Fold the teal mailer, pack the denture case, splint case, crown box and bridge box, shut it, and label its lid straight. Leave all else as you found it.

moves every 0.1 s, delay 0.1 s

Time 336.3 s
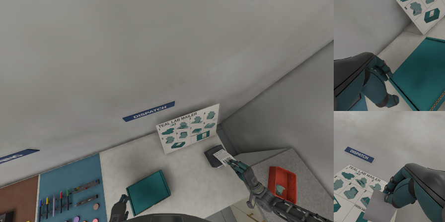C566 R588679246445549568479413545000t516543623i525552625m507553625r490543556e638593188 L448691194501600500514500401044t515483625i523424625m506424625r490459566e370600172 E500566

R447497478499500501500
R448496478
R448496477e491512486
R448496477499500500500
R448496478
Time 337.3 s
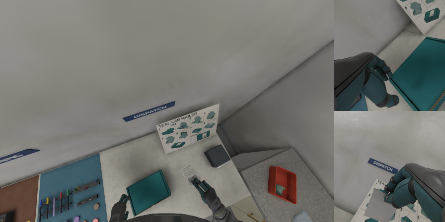C566 R535677223445550567480415548000t516543623i525552625m507553625r489543556e626606170 L447691194500600500514500401044t515483625i523424625m506424625r490459566e370600172 E500566

R447503480
R448505480499499501500
R448505480498500501500
R448505480i494481490
R448504479
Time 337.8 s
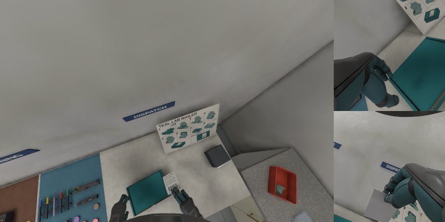C566 R508679213445552566481416550000t516543623i525552625m507553625r489543556e610617159 L447691194500600500514500401044t515483625i523424625m506424625r490459566e370600172 E500566

R450506481499499501500
R453507482
R455509484e464516496
R459509485e466514498
R474506491
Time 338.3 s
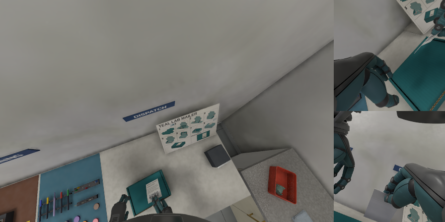C566 R484683203444552565482416551000t515544623i523552625m507553625r489543556e590625152 L447691194500600500514500401044t515483625i523424625m506424625r490459566e370600172 E500566

hold
hold
hold
hold
hold
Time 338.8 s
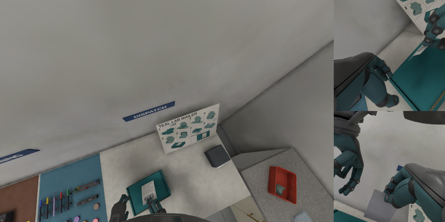C566 R479684202444552565481416551000t515544623i523552625m507553625r489543556e584627152 L447691194500600500514500401044t515483625i523424625m506424625r490459566e370600172 E500566

R501504503
R502508505499500501500
R502510505 L500500500
R502509502 L502501501
R501508501500499500500 L509509504
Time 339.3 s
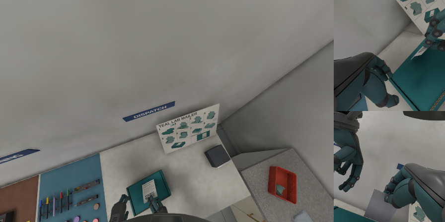C566 R480687203444552564482416552000t515544623i523552625m507553625r489543556e584629153 L447691194500600500514500401044t515483625i523424625m506424625r490459566e370600172 E500566

R501509500 L517518508
R503510495 L521523510
R504511490t506530483m498483489 L520522509
R505513488 L514520507
R505515490 L510517505
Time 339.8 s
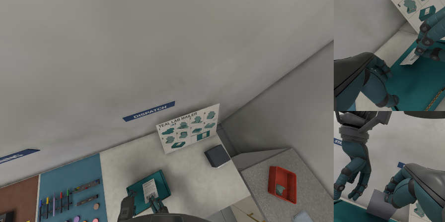C566 R481692201443552564482416552000t515544623i523552625m506553625r489543556e582630155 L456700198500600500514500401044t515483625i523424625m506424625r490460566e377609168 E500566

R504516491 L504515502
R503517492 L501513501
R503517493 L499508500
R503517495 L500504499
R502511497
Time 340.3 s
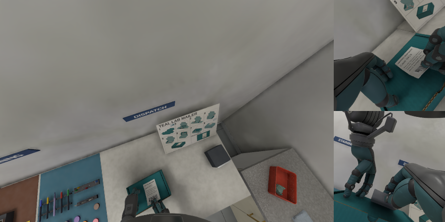C566 R483700196443552564482416551000t515544623i523552625m505553625r489543556e579632156 L457706199500600501514501401043t515483625i523425625m506425625r490459566e381613167 E500566

Li501498501m500498501
L500504499
Lm501497501
hold
Li501497501
hold
R501500500 Lm500497502
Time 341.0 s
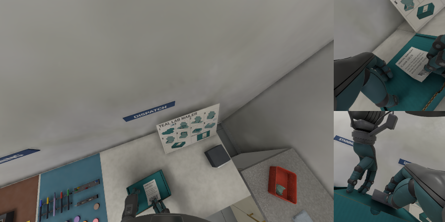C566 R483702196443552564482416552000t515544623i523552625m505553624r489543556e578633157 L457705199500600501514501401043t515483625i523425625m507425625r490460566e381613167 E500566

hold
hold
Rt503516493i498490495m500491495 Li501496501m500496502
Rt499500500i500499500m500499500 Li501496500m500496501
Rt500498500i500502500m500502500
Rt500496500i500504500m499504500
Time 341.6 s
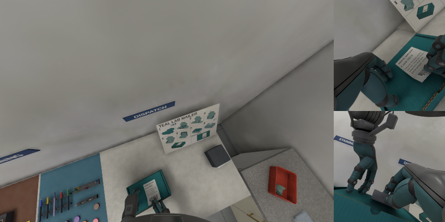C566 R484702196443552564482416552000t515542623i524553626m506553625r489543556e578633157 L457705199500600501514501401044t515483625i524424625m507424625r490459566e381613167 E500566

Rt500493500i500510500m500507500r500499502
Rt500491501i500508500r501498506 Li501496501
Rt500490501i500505500r501497507
Rt501492501m501502500r501498506 Lm499496502
Rr500499505
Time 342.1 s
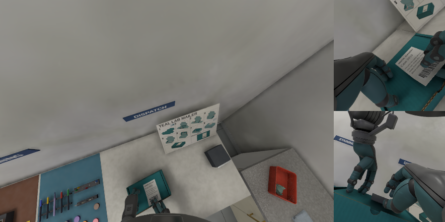C566 R484702196443552564482416552014t514532624i524562625m506561625r490540562e578633157 L457705199500600501514501401044t515483625i524424625m507424625r490460566e381613167 E500566

Rt501497500
R502499498t501498500m500501500
R504498493
R507498487t501496500i500503500m500504500 Lm501496502
R508498483 Li501498500
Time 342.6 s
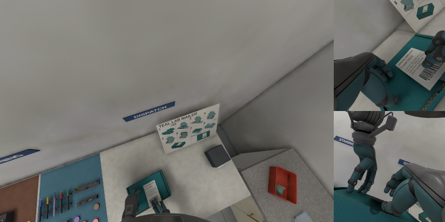C566 R485702194443552564482416552020t515527624i524562625m506562625r490540566e578633157 L458705199500600501514501401045t515483625i524422626m506424625r490460566e381613167 E500566

R508499483i500503500 Li501499500
R509500482
R508500485t500501500 Li500499500
R504500493t500502500 Li500500499
Li500501500
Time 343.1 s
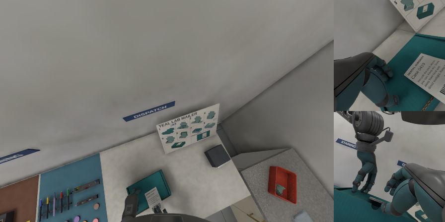C566 R488701186443552564482416552026t516525624i524565625m506565625r490540566e579631154 L457705199500600501514501401045t515483625i524422626m506424625r490460566e381613167 E500566

Rt500502500
Rt499502500 Li499501500m500495502
Rt499502500 Li499501500
Rt499500500i500495500m500496500 Lm501494502
Rt500499500 Li499502500
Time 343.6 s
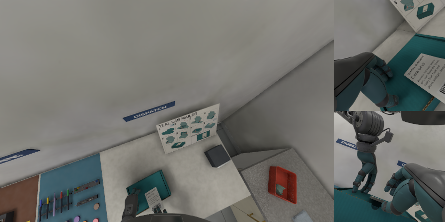C566 R488701186443552564482416552023t515528624i524565625m506565625r490540566e579631154 L457705199500600501514501401044t515483625i524423625m506424625r490460566e381613167 E500566

Ri500495500m500496500
Ri500495500m500495500
Ri500495500
Ri500495500m500495500 Li500502500
Ri500495500m500495500 Lm501493502
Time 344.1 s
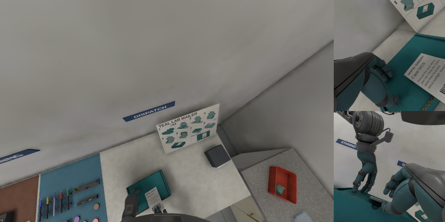C566 R488701186443552564482416552016t515526624i524557626m506558625r490540566e579631154 L457705199500600501514501401044t515483625i524423625m506424625r490460566e381613167 E500566

Ri500495500m500495500
Ri500495500m500495500
Rt500505499i499498499m500499499 Li500503500
Rt501517496i498494497m499495497r500501498
Rt503529490i497489494m499490494r500500497
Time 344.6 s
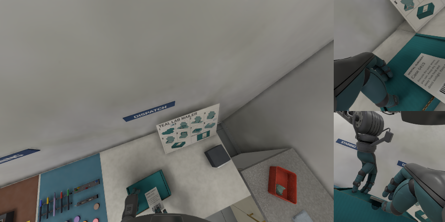C566 R488701186443552564482416552007t515529624i523550625m506552625r490540566e579631154 L457705199500600501514501401044t515483625i524423625m506424625r490460566e381613167 E500566

Rt504533485i497486492m499486491r500500497
Rt503526487i497486492r500500497 Lm501492502
Rt503526487i496483491m499486492r500500497
Rt504525488i498481491m500487493
Rr500500497
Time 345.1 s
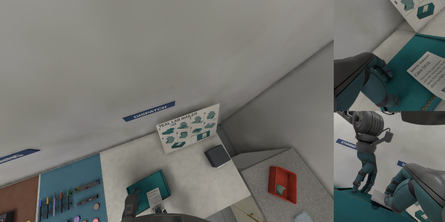C566 R488701186443552564482416552000t515540621i522549624m505549623r490540561e579631154 L457705199500600501514501401044t515483625i524423625m506424625r490460566e381613167 E500566

Li499504500
hold
Rt503526487r500501498
R500494502 Lm500492502
R498483505
R497475508r500501499 Li500504500
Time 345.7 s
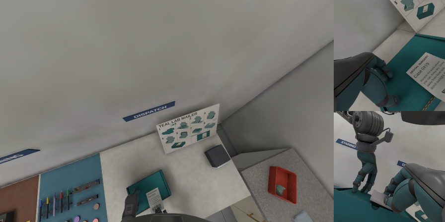C566 R488701186443552564482416552000t516539622i522548624m505548623r490541557e580630154 L457705199500600501514501401044t515483625i523423626m506424625r490460566e381613167 E500566

R495474511
R494476515
R492477518e509496500
R491482520
R490488522
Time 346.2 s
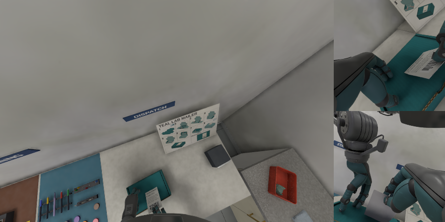C566 R485688193443552564481416552000t516539622i522548624m505548623r490542556e586626152 L457705199500600501514501401045t515483625i523423626m506423625r490460566e381613167 E500566

R489494525
R488498526
R490499521 Li500504499
R495500511
Lm501493503
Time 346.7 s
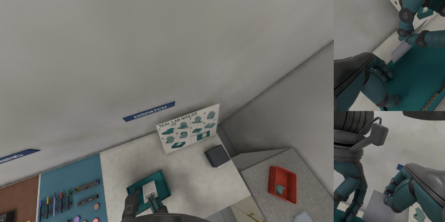C566 R480685204443552564482416551000t516539622i522548624m505548623r490542556e585629154 L457706199500600501514501401044t515483625i523424626m506423625r490460566e381613167 E500566

Rt502526488i495482490r500501499 Li500499500
Li500497501
R500501501
R499503503
R498506504 Lm500494503
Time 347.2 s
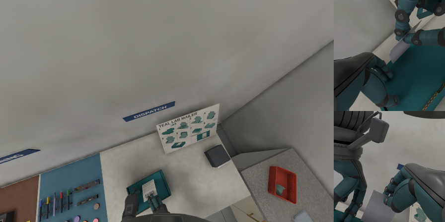C566 R479685205443552564482416552000t516539622i523548624m505548623r490543555e584629154 L457706199500600501514501401044t515483625i523425626m507423625r490460566e381613167 E500566

R499508503 Li500499500
R502510498500500499500 L500501500
R505512492 L501493501499501499500m500495503
R506514487 L504489506499503497500t500494500i500506500m500505500
R505515487 L510489514500506494500m500510498
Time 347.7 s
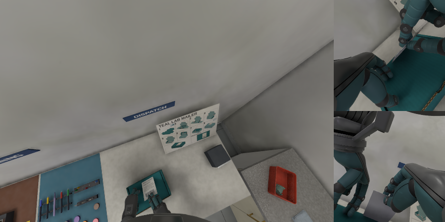C566 R480690205444552564481416551000t516539622i523548624m505548623r490543555e583630155 L458704199500600501514501401047t515483625i523424626m506419628r490460566e380613167 E500566

R505517489 L515494520500507492500i500506500m500511498
R505518491 L519499521500506493500t500496499i500503499m500505498
R504519492 L521502520500504496500t501487497i500507498m500507497r500500498
R503519492 L522503517t500499500i501500500m500501500r500501500
R503516494 L517503512500501499500i500499501
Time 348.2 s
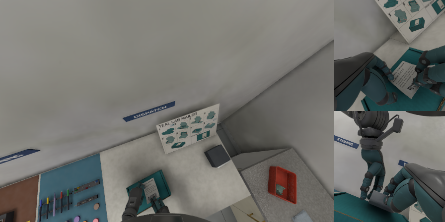C566 R482698200443552564481416551000t516539622i523548624m505548623r490543555e579632157 L466702208510600500504500400027t515474624i523432625m506432625r490459566e380615171 E500566

L509502506i500497501r500500501
R500503499 Lm500499500
hold
hold
hold
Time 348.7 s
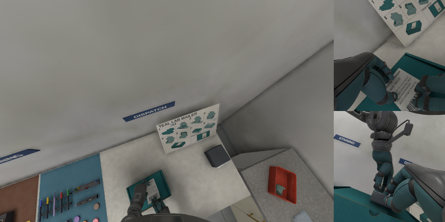C566 R483702198443552564481416551000t516539622i523548624m505548623r490543555e577634158 L470703211511599500503500400030t515476624i524431625m506431625r490460566e383618171 E500566

Rt501526487i494481489 L500504500
L500508500
L500510500
Rt501519492i496486493m500491495 L500509499
Rt500507498i499495498m500497498
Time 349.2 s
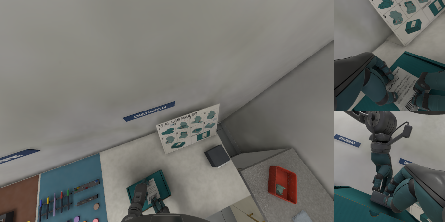C566 R483702198444552564481416551000t515539622i523548624m505548623r490543555e577634158 L470705211511599500503500400029t515476624i524431625m506432625r490460566e383619171 E500566

Rt500499500i500501500m500501500 Lm500498502
Rt500497500i500503500m498503500
Rt500495500i501505500m500505500 Lm500497502
Rt500493501i501511500m499510501r500498504
Rt500492502i501510501m500509502r500499505 Lm500496503
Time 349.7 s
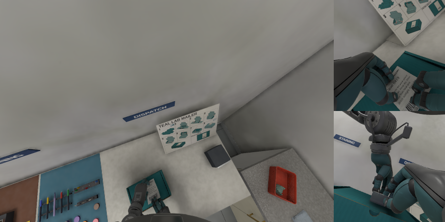C566 R483702198444552564481416551000t515536622i523550624m506551624r490543555e577634158 L470705212511599501503501400029t515476624i524431625m506432624r490460566e384619171 E500566

Rt500493502r500500507
Rt500494502i500503501m501503501r500499506
Rt500495501r500499505 Lm500495504
R500500500t500495501i500502500m501502500r500498503
R502499496r500499502
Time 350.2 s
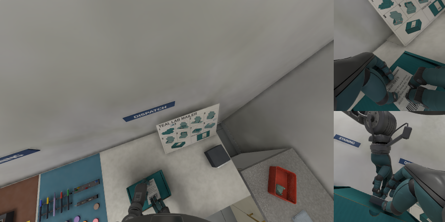C566 R483702198444552564481416552018t515527624i524561625m506561626r490541564e577634158 L470705212511599501503501400029t515476624i524431625m506432624r490460566e384619171 E500566

R505498490t501494501i500504500m500504500 Lm500494504
R507498484t501496500
R509499480500500500500 Lm500491504
R510499478t500500499 L498505500m500488505
R511499478t500501499 Li500499500m500486505
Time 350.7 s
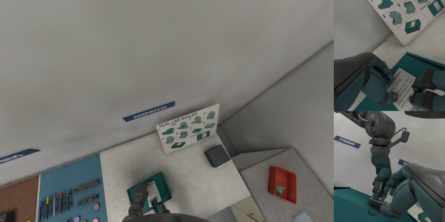C566 R485702194444552564481416551029t515521625i524565625m506565626r490540566e578633156 L471705211511599501503500400027t515476624i524432625m506437624r490460566e384619170 E500566

R508499483t500502499 Lm500484505
Rt500502499 Lm500483505
Rt500503500 Lm501483505
R500500502t500505500 Lm501483505
Lm501482505
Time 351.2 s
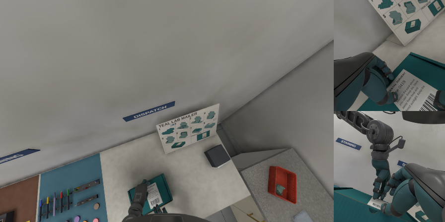C566 R487701188444552564481416551026t515524624i524565625m506565626r490540566e579631155 L471705211511599501503500400028t515476624i524431625m506435624r490460566e384619170 E500566

Lm501481505
R500500502 Lm501480505
Lm501480505
Lm501479505
hold
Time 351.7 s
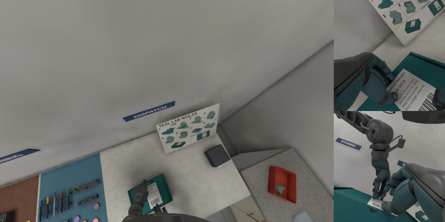C566 R487701188444552564481416551022t516528624i524565625m506565626r490540566e579631155 L470705211511599501503500400029t515476624i524431625m506433624r490460566e384619170 E500566

Lm501479505
Lm501478505
R498495504497500497500i500501500m500501500 L499502502t499504500i500497500m500474504
R493486510492501492500 L498494501t499505500m500473504
R489482518490500491500e515484486 L495490494500499502500t499510500i500494500m500472502
R485485526493500493500e507491493 L489491482499497503500t500506500m500494499
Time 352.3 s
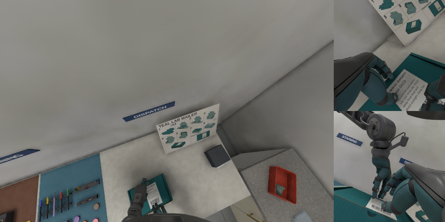C566 R486698191448560561476421557023t516528624i524566625m506566626r490540566e581628152 L470703211510599501503500400045t515479624i524428625m506410628r490460566e383619170 E500566

R483492534496500496500 L484495471499496505500t500503500m500513498
R481496538 L480498467500496506500t501500500m500518498
R482501539 L482502468500496505500m500514498
R484506537 L487506476500497504500
R487510530 L491510486500498503500
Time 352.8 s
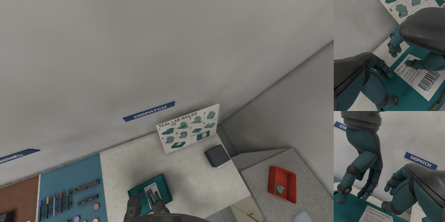C566 R477696208451566557472426561023t516528624i524566625m506566626r490540566e580629152 L462702196502600500510500401045t515483624i524424625m506422625r490460566e381613166 E500566

R491513521 L497513494m500501500
R495514512 L499512498
R497513506
R500510502 L500504500499500500500
Li500498501
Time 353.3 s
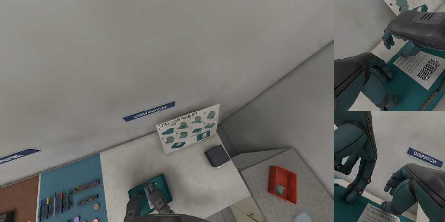C566 R473702216451566557472426561023t516528624i524566625m506566626r490540566e574634158 L460706194500600501511501401043t515483624i524425625m506424625r490460566e383614164 E500566

Lm500499501
R500501500t499499500
Rt499498500 L500504499i500497500
R501501499 L500505499
R502503497 L500506500i501497500
R503503493t499497501 L500506500i501497501
R505503488 Li501496501m501498502
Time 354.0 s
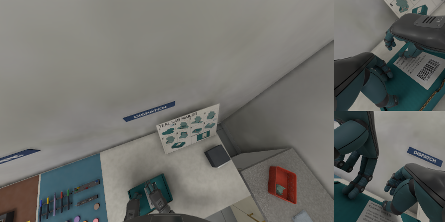C566 R474704216451565557472426561020t515531623i524566625m506566626r490540566e574635158 L460706194500600502511502401043t515483624i523425625m506424624r490460566e383614164 E500566

R508502484t499494502 L500506499
R509502483t499492502
R508501483 Li500495501
R508501483t499490502 Lm500497502
R509502482t499490501 Li500494501
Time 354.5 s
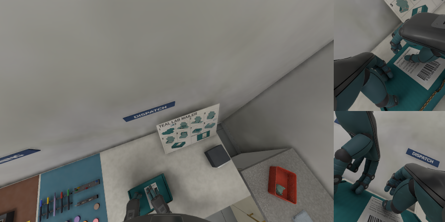C566 R477704209451565558473426561020t515531624i524566625m506566626r490540566e576633156 L460706194500600502512502401043t515483624i524425625m507424625r490460566e383614164 E500566

R509502482t499489501
R508502482
R508502483t499489501 Li501494501
R509503483t499489502
R509503483t499488502
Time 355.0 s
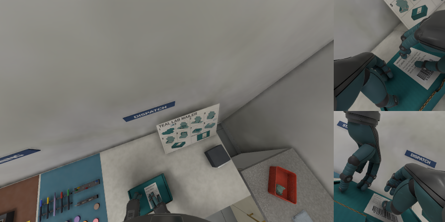C566 R481704200451565558473426561021t515530624i524566625m506566626r490540566e578631154 L460706194500600502511502401044t515483624i524425625m506424625r490460566e383614164 E500566

R509502482 Lm500497502
R509502482t498487502 Li501493501
R507503486
R504503492t498487501
hold
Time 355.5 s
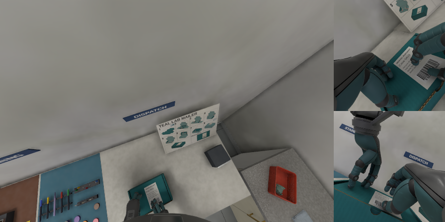C566 R484704193451565558473426561021t515530624i524566625m506566626r490540566e580629152 L460706194500600502511502401044t515483624i524424626m506423625r490460566e383614164 E500566

Rt498486501
Rt499486502
R502498499t499485502
R503490498e509496498 Li501493500
R508482496t499473499i500512500m500512500 L500502500m501497502
R517476496t499470497i500518500m500518500 L500495500
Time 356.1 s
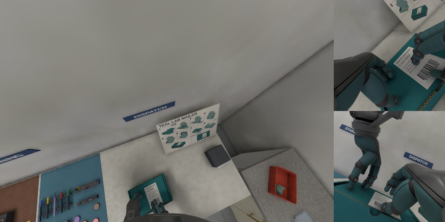C566 R484702193451566557472426561029t515522625i524566625m506566626r490540566e581628151 L460706194500600502511502401044t515483624i524424626m506423625r490460566e383614164 E500566

R525471495t500488498 L496485498t500508500i500489499m501488501
R533469495t501503500 L490476494i499496500m500491500
R537468495t501511501 L483471489i499499500m499496499
R538467495e543474505 L479469485m499501499
R529474495t500504500e535483511 L476469483i500502500
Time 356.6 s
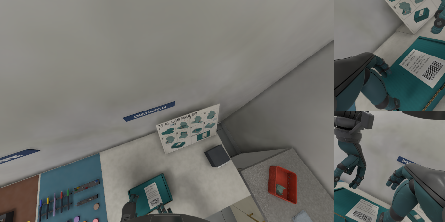C566 R498688190451566557472426561064t515505624i524583625m506584626r490540566e597616148 L456697191500600500511500401062t515490624i524413625m507414627r490460566e377607165 E500566

R515487498 L475468482m500501499e477472518
L479475486e483480518
L489487493
hold
L501501500
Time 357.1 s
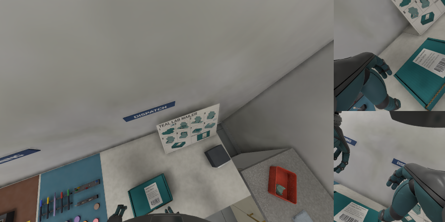C566 R505681189451566557472426561060t515509624i524584625m506584626r490540566e607612151 L446684184500600500511500401061t515491624i524415625m506416625r490460566e368596172 E500566

hold
hold
hold
R500501499
hold
R500500499
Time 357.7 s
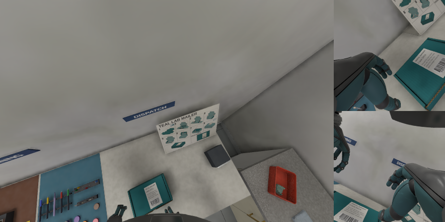C566 R505681189451566557472426561060t515509624i524584625m506584626r490540566e607612151 L446684184500600500511500401061t515491624i524415625m506416625r490460566e368596172 E500566

hold
hold
hold
hold
hold
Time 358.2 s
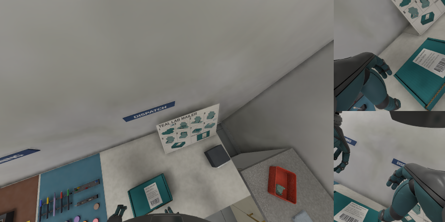C566 R505681189451566557472426561060t515509624i524584625m506584626r490540566e606612151 L446684184500600500511500401061t515491624i524415625m506416625r490460566e368596172 E500566

hold
hold
hold
hold
hold
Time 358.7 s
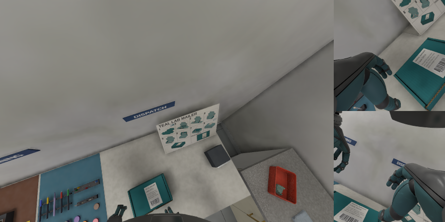C566 R505681189451566557472426561060t515509624i524584625m506584626r490540566e606612151 L446684184500600500511500401061t515491624i524415625m506416625r490460566e368596172 E500566

done
